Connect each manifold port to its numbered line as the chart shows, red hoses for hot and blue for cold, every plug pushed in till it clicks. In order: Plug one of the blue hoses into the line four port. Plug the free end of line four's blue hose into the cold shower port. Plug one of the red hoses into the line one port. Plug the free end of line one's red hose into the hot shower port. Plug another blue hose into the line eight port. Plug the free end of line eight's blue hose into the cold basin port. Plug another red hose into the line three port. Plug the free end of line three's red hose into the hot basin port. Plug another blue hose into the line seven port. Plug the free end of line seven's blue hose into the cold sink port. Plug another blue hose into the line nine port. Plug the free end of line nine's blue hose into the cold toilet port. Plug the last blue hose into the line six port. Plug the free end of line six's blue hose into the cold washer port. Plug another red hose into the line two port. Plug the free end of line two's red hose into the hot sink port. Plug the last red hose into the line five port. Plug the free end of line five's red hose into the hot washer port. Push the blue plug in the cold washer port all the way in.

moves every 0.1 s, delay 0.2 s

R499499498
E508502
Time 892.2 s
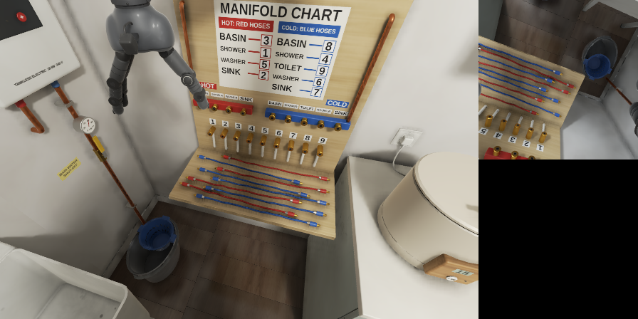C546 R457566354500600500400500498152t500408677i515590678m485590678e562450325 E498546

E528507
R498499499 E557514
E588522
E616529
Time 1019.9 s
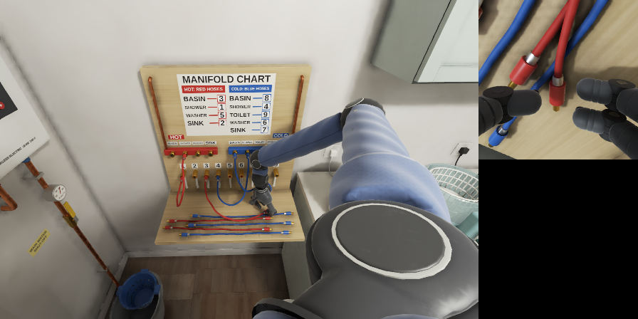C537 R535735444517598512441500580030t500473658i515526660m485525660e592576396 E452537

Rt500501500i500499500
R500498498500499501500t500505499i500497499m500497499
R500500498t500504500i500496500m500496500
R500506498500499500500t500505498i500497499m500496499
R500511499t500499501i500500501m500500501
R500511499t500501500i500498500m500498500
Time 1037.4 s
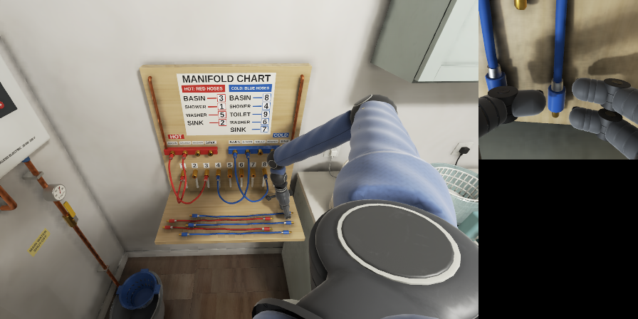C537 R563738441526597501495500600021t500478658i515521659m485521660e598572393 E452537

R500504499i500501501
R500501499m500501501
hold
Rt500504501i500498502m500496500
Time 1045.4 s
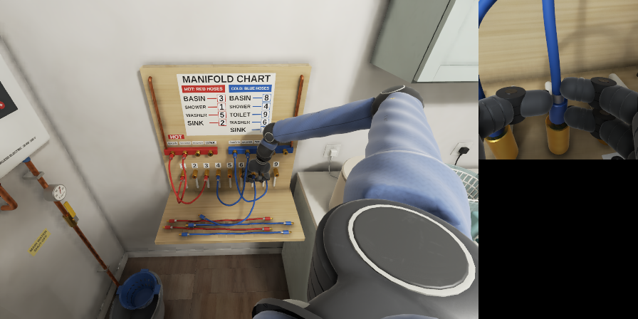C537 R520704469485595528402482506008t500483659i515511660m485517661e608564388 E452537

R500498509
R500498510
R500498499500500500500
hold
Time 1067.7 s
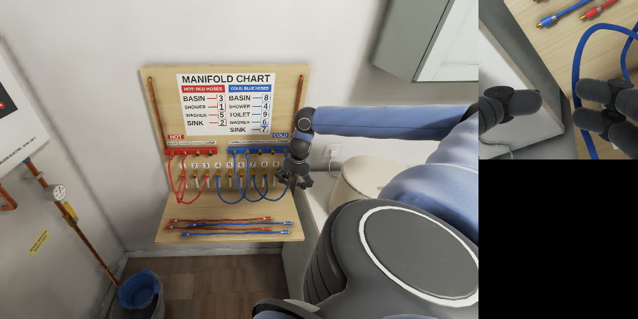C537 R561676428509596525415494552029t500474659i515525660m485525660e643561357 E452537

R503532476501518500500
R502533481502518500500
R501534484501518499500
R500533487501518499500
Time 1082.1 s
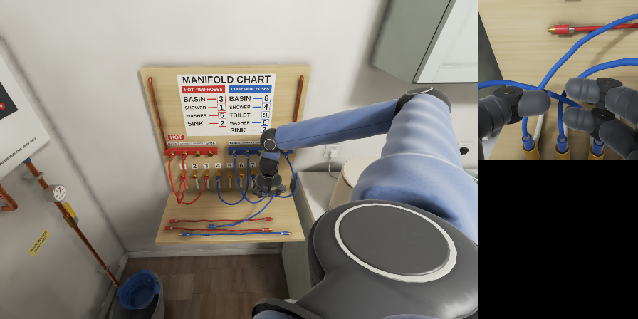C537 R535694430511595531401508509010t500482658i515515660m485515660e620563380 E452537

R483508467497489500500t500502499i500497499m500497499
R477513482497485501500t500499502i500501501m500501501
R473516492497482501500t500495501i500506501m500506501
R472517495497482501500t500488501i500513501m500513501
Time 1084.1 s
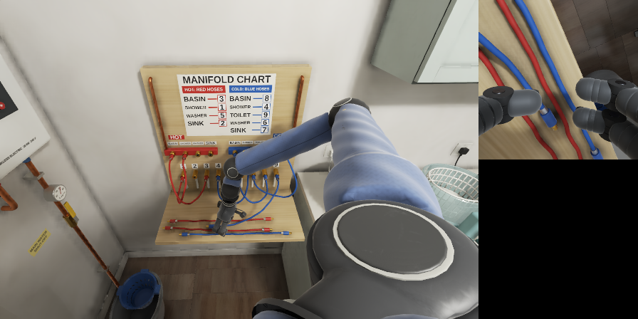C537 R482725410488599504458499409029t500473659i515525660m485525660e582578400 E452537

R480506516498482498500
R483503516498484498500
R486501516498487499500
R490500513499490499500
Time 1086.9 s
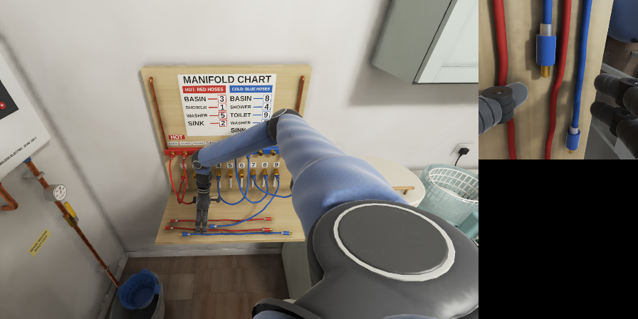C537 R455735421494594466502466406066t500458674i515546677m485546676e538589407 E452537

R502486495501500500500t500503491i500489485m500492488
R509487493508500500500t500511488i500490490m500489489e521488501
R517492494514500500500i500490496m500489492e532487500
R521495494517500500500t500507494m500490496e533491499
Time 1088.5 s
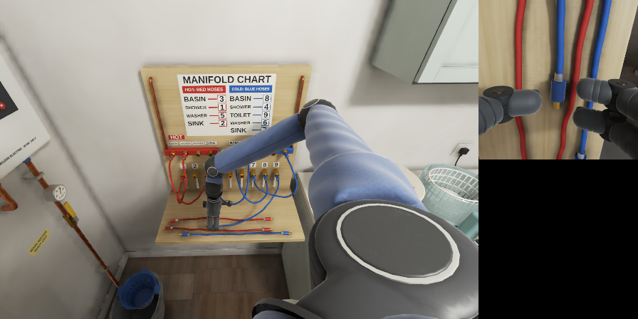C537 R468730421493599507502507400030t500473659i515525660m485525660e563580405 E452537

R500515500t500500499i500499500m500499500
R500510499t500504499i500496499m500496499
R500507498t500499502i500500501m500500501
R500504501t500502500i500498500m500498500
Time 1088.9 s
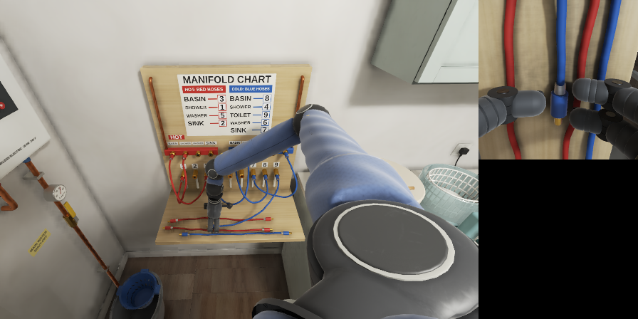C537 R468739422493600499500499400021t500477657i515521659m485521659e559585405 E452537

R500501505t500499501i500501501m500501501
R500501506t500499501i500501501
R500502505
R500504505i500500501
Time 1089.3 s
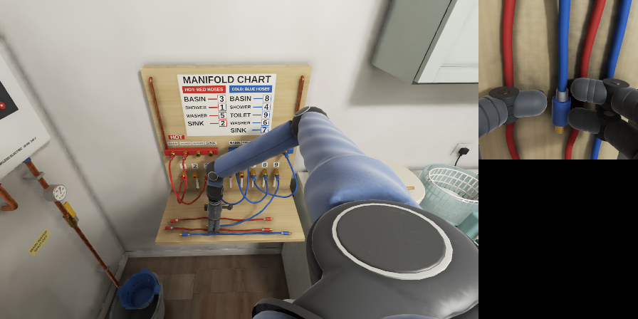C537 R468742423493600499500500400020t500478658i515521659m485520659e558586405 E452537

R500505505501500500500t500504500i500500501
R500505504t500505500i500500501
Rt500505500i500500501
Rt500503500i500501501
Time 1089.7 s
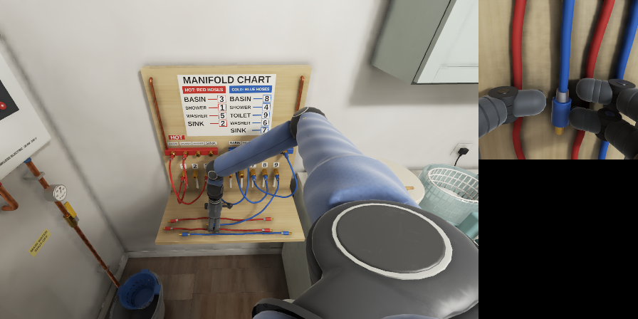C537 R468742426494600499500499400023t500478659i515526659m485521660e556587406 E452537

Rt500502500i500501501
Rt500502500i500502502
Ri500502502
Rt500502500
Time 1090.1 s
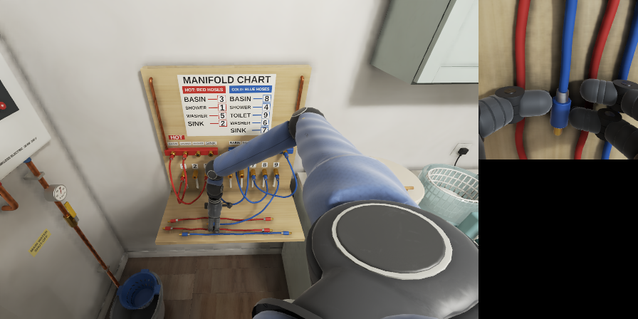C537 R468743427494600498500498400020t500483659i515529658m485521660e556587406 E452537

Ri500502502
hold
Rt500502500i500502503
R500503498i500503503
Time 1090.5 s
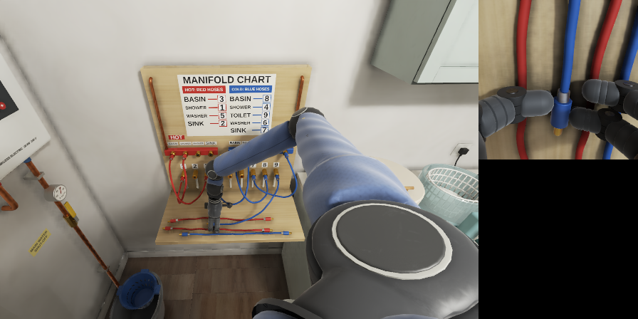C537 R468743427494600499500499400019t500484659i515530657m485521660e556587406 E452537

Rt500497500i500502503
Rt500502497i500498501m500495498
Rt500507494i500494500m500491496
Rt500511493i500491499m500489495
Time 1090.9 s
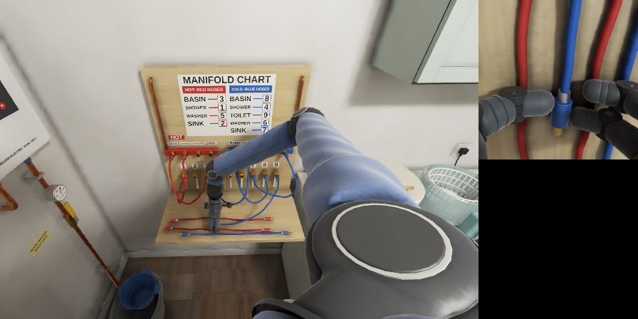C537 R468743427494600499500499400019t500484658i515530657m485522660e556587406 E452537

hold
hold
Ri500493500m500489496
Rt500510494
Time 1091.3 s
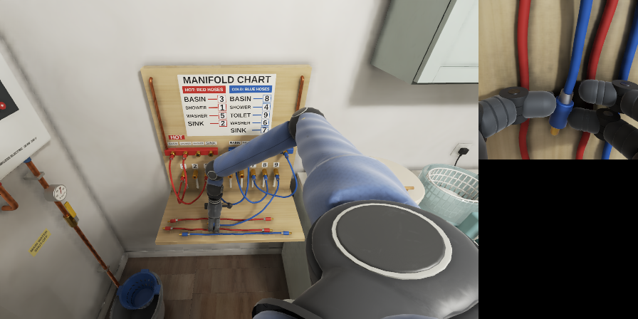C537 R468743426494600499500499400014t500487657i515527656m485520659e556587406 E452537

Rt500509495m500490496
R501500500t500502498i500496502m500495498
Rt500491501i500499503m500501500
R500500500t500487502i500500504m500505501
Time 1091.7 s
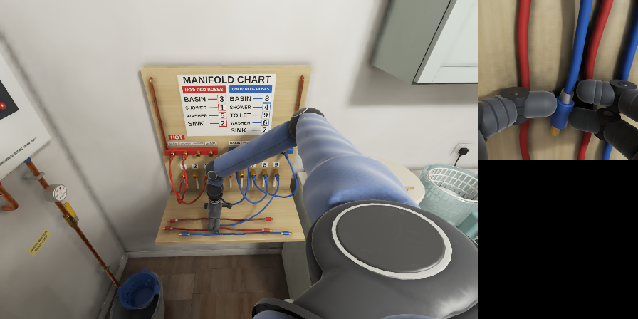C537 R468743426494600499500499400013t500487657i515525656m485520659e556587406 E452537

R500498499t500487502m500506501
R500492498t500493501e501495501
R500484497i500500503
R501476496i500500501
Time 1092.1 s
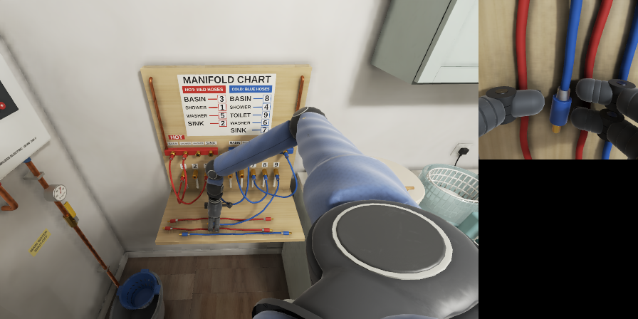C537 R468742426493600499500499400028t500474659i515525659m485524660e556587405 E452537

R501474495
R500479496t500501500i500500499
R500486497
hold
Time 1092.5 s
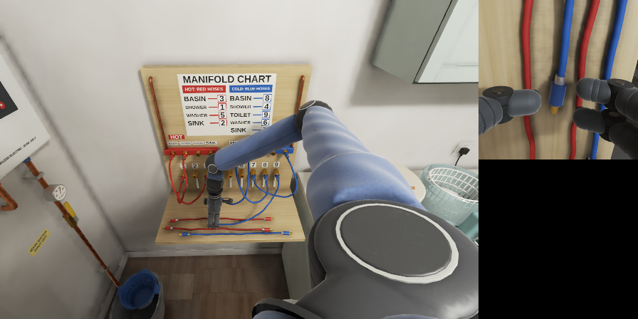C537 R469732425493600500500500400030t500473659i515525661m485525660e560581405 E452537

hold
hold
hold
R495497496497501500500t500493500i500507500m500507500
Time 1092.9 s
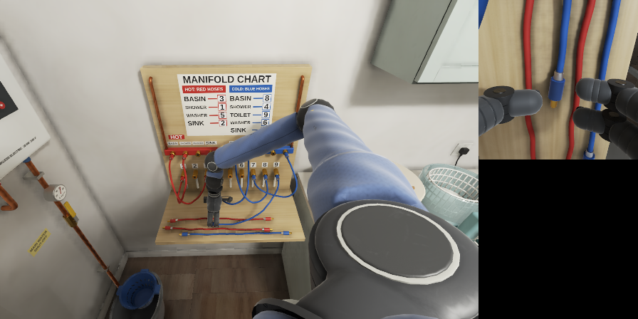C537 R468730425493600500500500400029t500474659i515525660m485525660e561580405 E452537

R489497493493502500500t500488504i500515508m500515508
R484497490489504500500t500484513i500518516m500518516
R481497489487504500500t500486515
R480496489486504500500i500506508
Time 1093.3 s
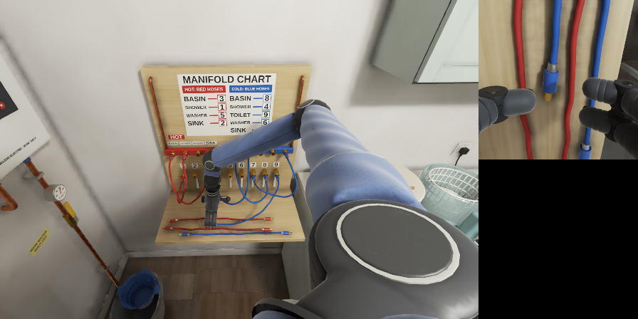C537 R465730423493599493498493400047t500465661i515535665m485535665e559581406 E452537

R480496488486505501500i500502502m500502502e474507502
R484499489488504501500i500501501m500501501
R489502492491502501500
R494510495495501501500t500499500
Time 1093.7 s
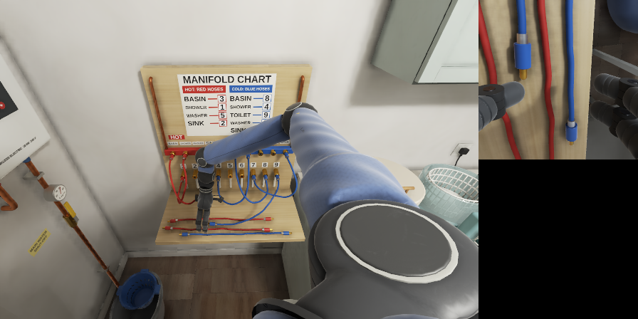C537 R456729418491596473491472404069t500454676i515545676m485545676e550584406 E452537

R498515498
R500512499
R501507500
R501502508
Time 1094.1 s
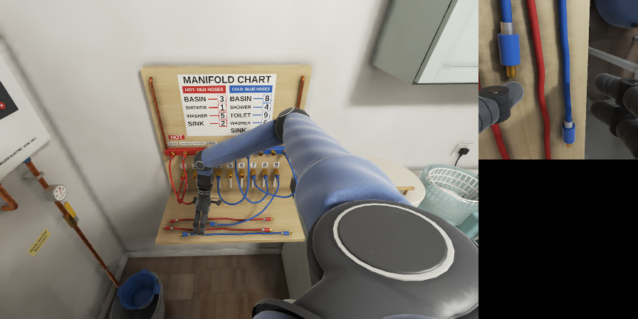C537 R454735416490594467490466407071t500453675i515546677m485546677e545588406 E452537

R502501517
R503501523
R503501523t500495501
R503500518t500493501
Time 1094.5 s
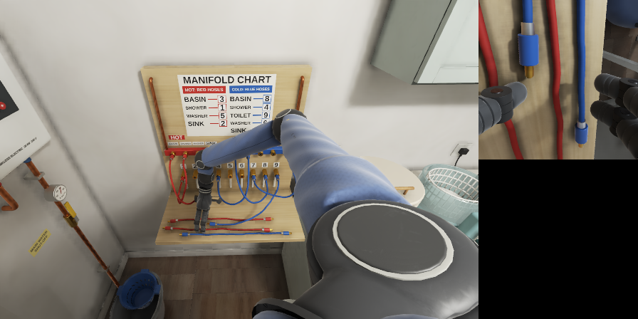C537 R454736422489594467490466406067t500457675i515546677m485546677e542589407 E452537

R502499510t500498496i500496494m500495494
R501492500t500500493i500490485m500489485
R502486494501500499500t500504491i500488485m500492488
R509487492506500499500t500511488i500490490m500490490
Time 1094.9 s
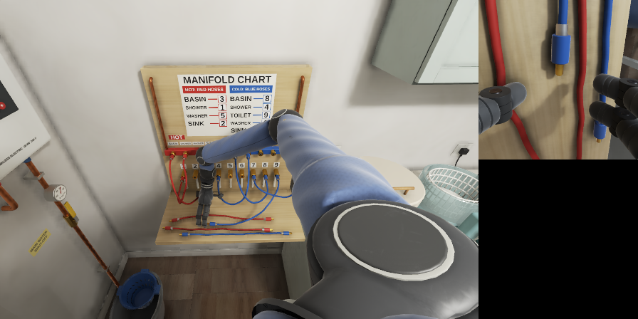C537 R455735429489594467490466407064t500456673i515542673m485542673e539589406 E452537

R516492493512500499500t500510491i500490496m500490496
R519495494514500499500t500507494m500491497
R519495495514500499500t500504498
R517496496513500499500t500503500
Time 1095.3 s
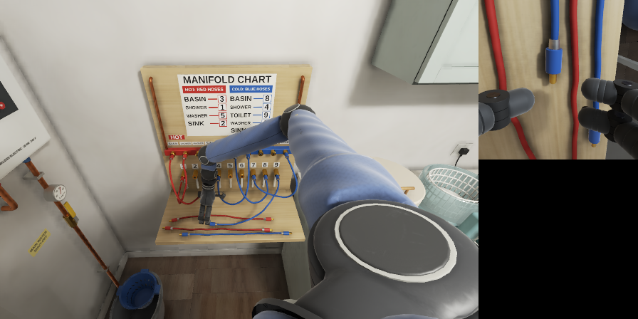C537 R460732426491597479490478403039t500467660i515529660m485529661e549585406 E452537

R514497495511500499500t500504500e515493499
R511498496508500499500t500493504e511494499
R508497497506500499500t500503500
hold
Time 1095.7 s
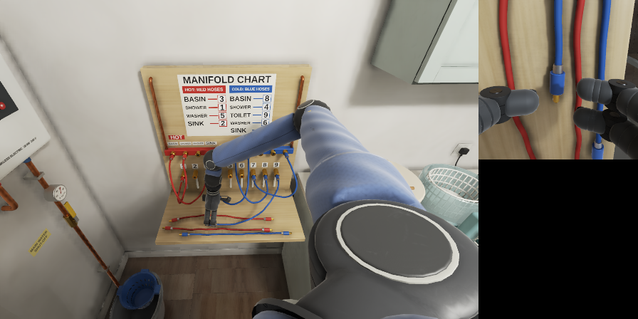C537 R467731425493600497490496401032t500471659i515526660m485526660e559581406 E452537

R501498499501500500500
R500498499
hold
hold
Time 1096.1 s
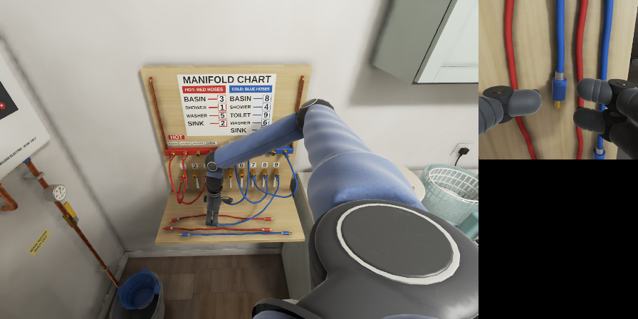C537 R469730426493600501490500401030t500473659i515526660m485526660e561580405 E452537

hold
R500508496504500500500i500499500m500499500
R501518495508501499500t500505497i500495498m500496498
R501519496t500501500i500499500m500499500
R500515499502500500500t500506498i500495498m500495498
R500511501t500501501i500499501m500498501
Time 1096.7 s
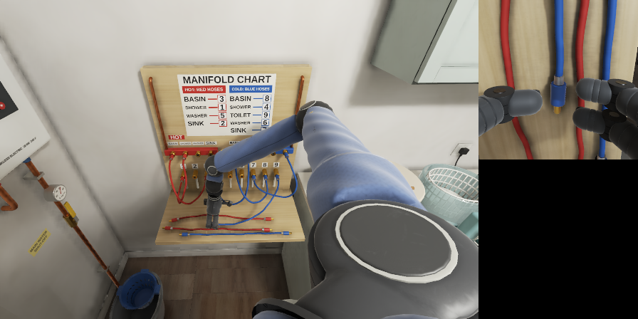C537 R469735425494600506489505401027t500475658i515524660m485525660e560582405 E452537

R501508501t500502499i500497499m500498499
R501505504t500499501i500500501m500500501
R501503507t500502500i500498500m500498500
R501503508t500499501i500501501m500500501
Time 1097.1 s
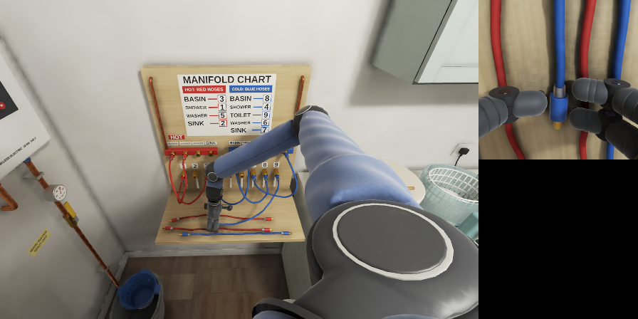C537 R469741425494600507489507401021t500478657i515521659m485521659e558586405 E452537

R501504509
R501505509t500498501m500501501
R501506508t500504501i500500501m500497501
R501506507i500500501m500495500
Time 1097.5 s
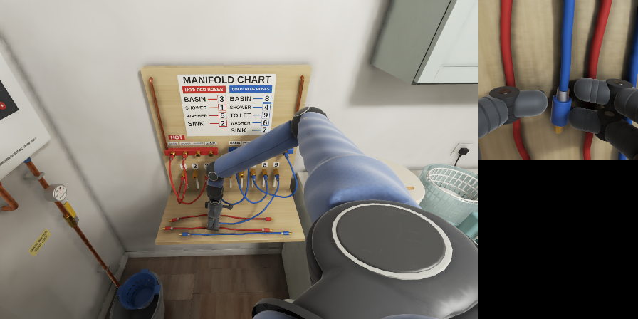C537 R469742429494600507489506401022t500478658i515524659m485521660e557587406 E452537

Rt500505500i500500501m500500499
Rt500503500i500500501m500502500
Rt500502500i500501501
Rt500502500i500501501
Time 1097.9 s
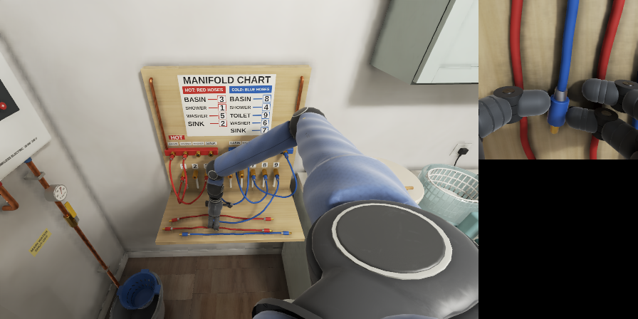C537 R469742432494600506489505401020t500482659i515531659m485518660e556587406 E452537

Rt500502500i500502502
hold
hold
Rt500501497i500497501m500496498
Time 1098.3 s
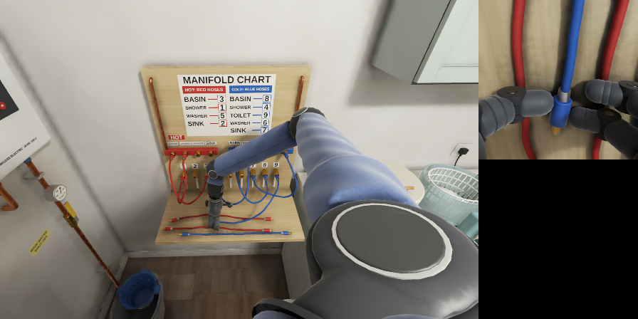C537 R469743432494600505489505401020t500484659i515533657m485521660e556587406 E452537

Rt500506495i500492500m500491496
Rt500510492i500489498m500488494
Rt500509494i500489499
hold
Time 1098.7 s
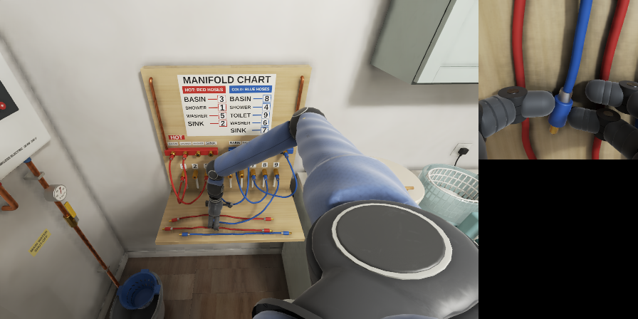C537 R469743432494600506489505401018t500486657i515533657m485519659e556587406 E452537

hold
Rt500509494
Rt500510494
Rt500509494
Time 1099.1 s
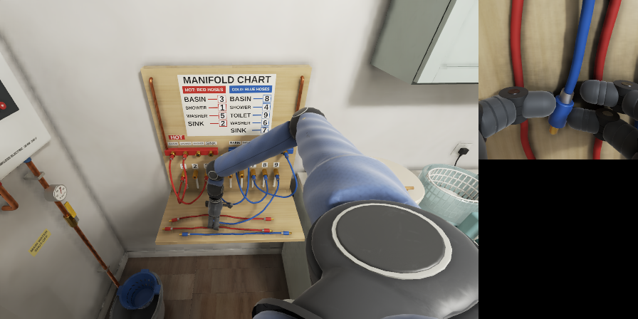C537 R469743431494600506489505401015t500486657i515528656m485519659e556587406 E452537

R501501500t500504496i500494501m500493497
R501500500t500494500i500496503m500500499
Rt500488502i500498504m500505501
R501499500t500487503i500498504m500507502
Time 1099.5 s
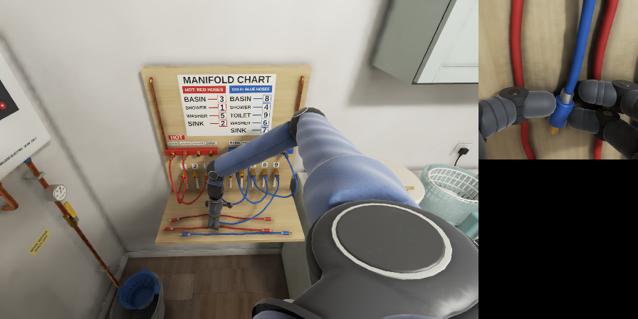C537 R469743431494600506489506401015t500486657i515527656m485519659e556587406 E452537

R501493498t500492502
R501486496i500497503m500502501
R500478494e506489501
R499472493i500499500
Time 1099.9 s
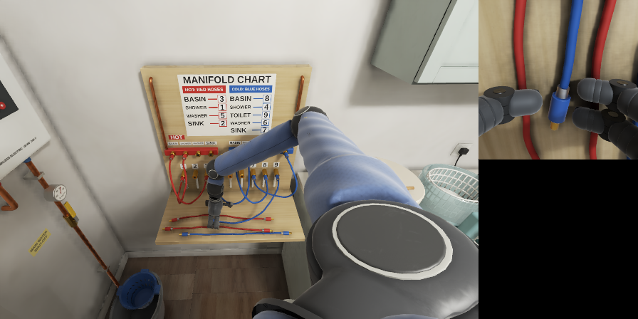C537 R469741431494600507489506401029t500473659i515526660m485525660e558586405 E452537

R500476494i500500499
R500484495
R500491497
hold
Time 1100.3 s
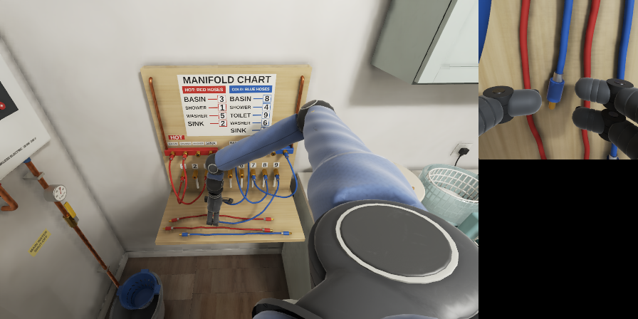C537 R469731429494599508489507401029t500473659i515524661m485525660e562581405 E452537

hold
hold
hold
hold
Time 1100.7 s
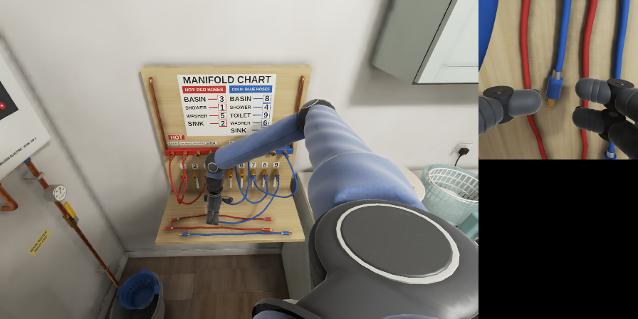C537 R469730428494600508489507401029t500473659i515525660m485525660e562580405 E452537

hold
R494498497496501500500t500496500i500505500m500505500
R488498496492503501500t500489502i500513505m500513505
R483498495487504502500t500486510i500516514m500516514
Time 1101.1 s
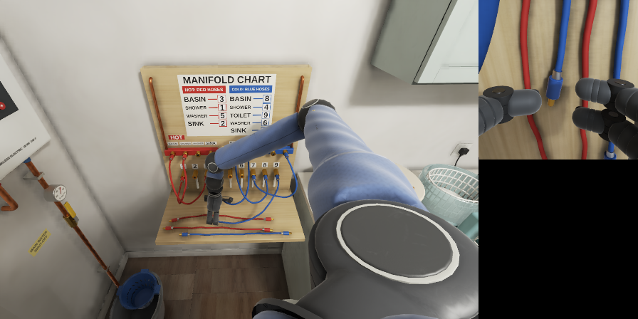C537 R469730428494600507489506401029t500473659i515525660m485525660e562580405 E452537

R480497494484505502500t500484516
R478496493483506503500i500506508
R479497492484506503500i500505504m500505504
R484499494486505503500
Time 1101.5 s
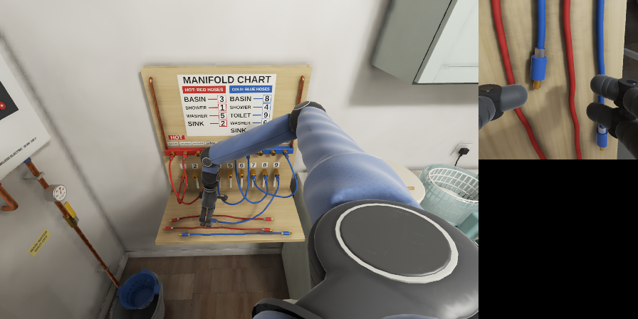C537 R461730426491599487482485403063t500456672i515542673m485542674e556582406 E452537

R487503495489504503500t500498501
R493510497t500500499
R498516498t500501499e487510499
R501513498500500500500t500501499
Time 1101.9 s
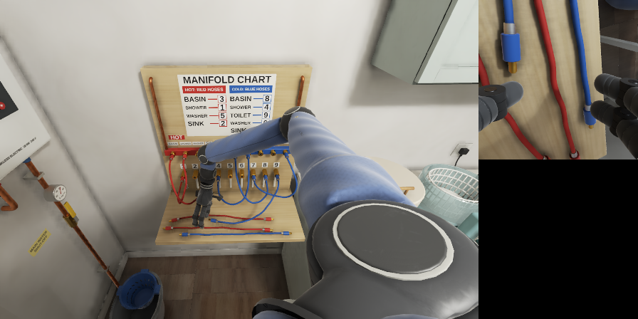C537 R454731424485594469476466409072t500452676i515546676m485546676e549587406 E452537

R501506501
R503502509
R505501517
R506500522t500496501
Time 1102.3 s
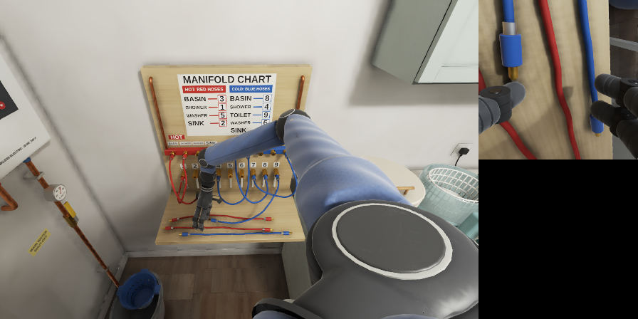C537 R454735425485594469476466409067t500456674i515546676m485546676e545589406 E452537

R507500522t500495501
R506500517t500494501
R504499511t500498496i500495494m500495494
R501492501t500501493i500494492m500494492
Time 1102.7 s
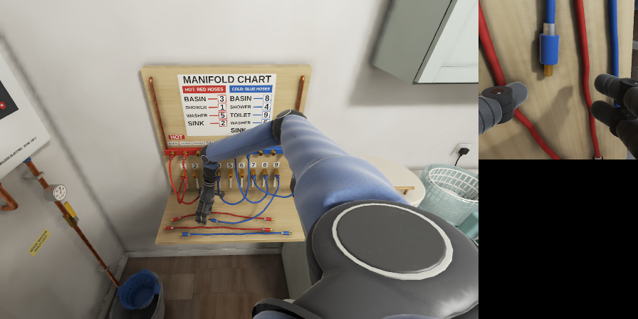C537 R456735434485594469476466409066t500457674i515546676m485546676e543589406 E452537

R501486493501500500500t500504491i500492487m500492487
R511486490507500498500t500511488i500489489m500489489
R523492490513500497500i500489492m500489492
R525494491515500497500t500507494i500490497m500490497
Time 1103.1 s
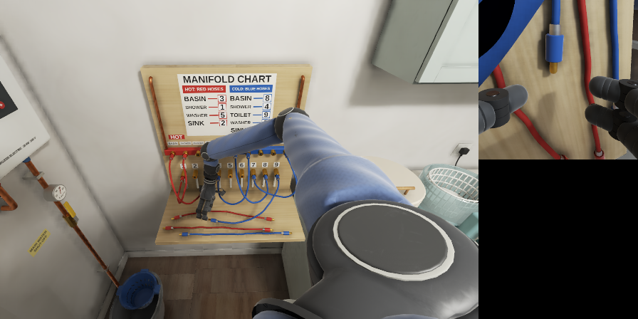C537 R458732434485595471476468408055t500460666i515537665m485537665e544588406 E452537

R521495493513500497500t500503498e521489499
R515496495510500497500t500503500e513492499
R510498496507500498500t500504500
R505499497t500504500
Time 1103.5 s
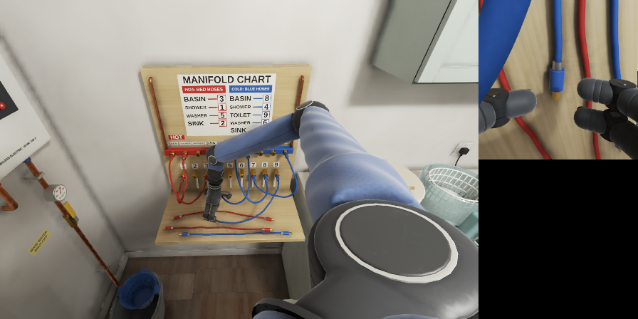C537 R467730432490599491475489404035t500469658i515526660m485526660e558582406 E452537

Rt500503500
R500497498t500502501
hold
R501498498t500501500
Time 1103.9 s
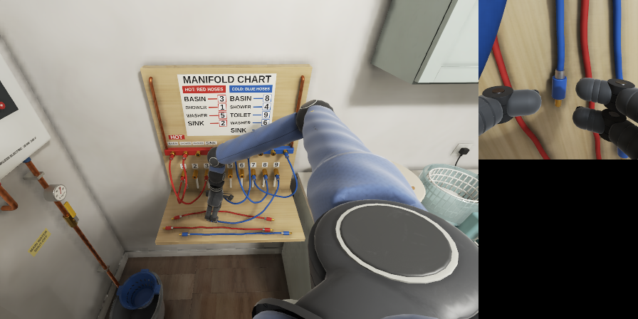C537 R469731431492600495475493403030t500473658i515525660m485525660e561581405 E452537

hold
R500504498t500501499i500499499m500499499
R500515498t500505498i500495498m500495498
R501520497t500501499i500498499m500498499
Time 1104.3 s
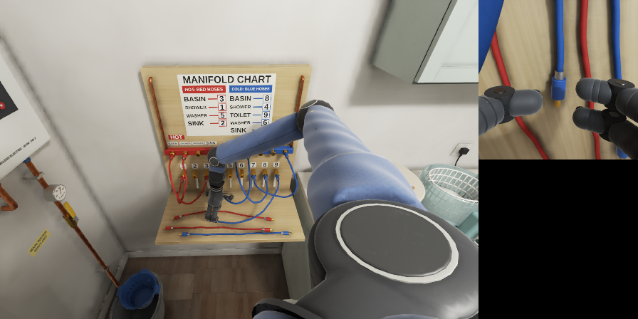C537 R469731431492600495475493403028t500474659i515525660m485525660e561581405 E452537

R500518497t500506497i500495498m500495498
R500514498t500500501i500500501m500500501
R500513497t500504499i500497499m500497499
R500510498t500499501i500500501m500500501
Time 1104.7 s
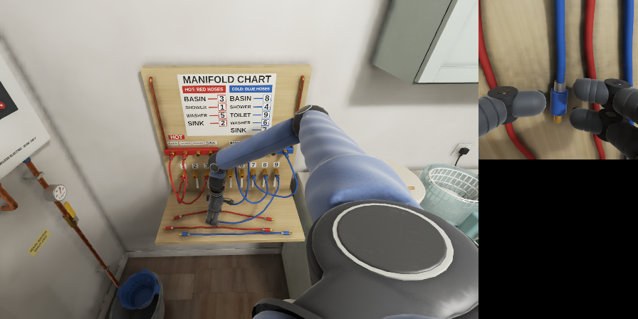C537 R469739430492600495475493403020t500478656i515521658m485521658e559585405 E452537

R500507498t500498501i500501501m500500501
R500503498
Rm500501501
Rt500504501i500497501m500495500
